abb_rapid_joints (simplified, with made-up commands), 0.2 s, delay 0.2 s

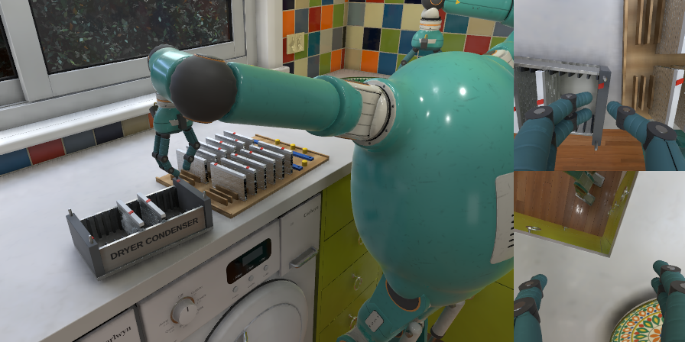R joints 72 104 -36 125 -63 99 -166, 311 -348 201, 1 1 -100, 84 54 1, 126, tips 0 -75 146, 12 74 147, -12 74 147. L joints 96 121 -87 117 -73 85 -64, 295 493 128, 0 0 -100, 19 -98 -1, 18, tips 0 18 146, 12 -17 147, -12 -17 147. Torso joints 477. Base. Camera -514 767 525, 77 -46 -45, -52 -85 -3
T_ROB_R: MoveAbsJ [71.7,104.3,-36.3,125.1,-63.1,99.3,-166.2], v10, fine, tool0;
T_ROB_R: g_MoveTo 126.1;
T_ROB_R: Set_thumb [0.0,-74.9,145.6];
T_ROB_R: Set_index [11.5,73.6,146.7];
T_ROB_R: Set_middle [-11.5,73.7,146.7];
T_ROB_L: MoveAbsJ [96.4,121.4,-87.0,117.4,-73.2,85.3,-64.0], v10, fine, tool0;
T_ROB_L: g_MoveTo 17.5;
T_ROB_L: Set_thumb [0.0,18.0,145.8];
T_ROB_L: Set_index [11.5,-16.7,146.8];
T_ROB_L: Set_middle [-11.5,-16.7,147.2];
Set_torso [476.5];
Set_base [0.0,0.0,0.0];

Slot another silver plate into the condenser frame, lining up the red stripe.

T_ROB_R: MoveAbsJ [71.7,104.4,-36.3,125.1,-63.1,99.2,-166.2], v10, fine, tool0;
T_ROB_L: MoveAbsJ [96.6,111.8,-81.4,125.7,-72.6,84.9,-41.2], v300, fine, tool0;
T_ROB_L: g_MoveTo 17.7;
T_ROB_L: Set_thumb [0.0,18.1,145.8];
T_ROB_L: Set_index [11.5,-16.8,146.8];
T_ROB_L: Set_middle [-11.5,-16.2,147.1];
